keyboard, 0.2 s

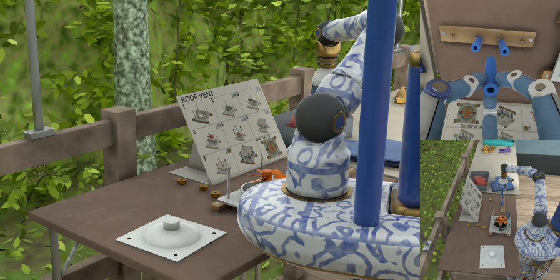R 357 449 1859, 1 100 1, -92 2 -38, 14, tips 0 -14 146, 14 8 146, -12 7 146. Base. Camera 665, 0 27 96, 100 0 0

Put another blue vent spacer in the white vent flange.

> a39 r6 s22 x14
